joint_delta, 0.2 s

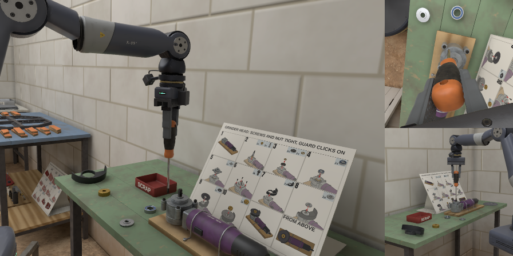R joints -14 30 60 0 89 51, 542 120 262, 1 0 -100, 61 79 0, 31. Torso joints 453. Camera 348 -617 411, 32 93 -17, 95 -32 6

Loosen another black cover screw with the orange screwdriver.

R502488523500487778469
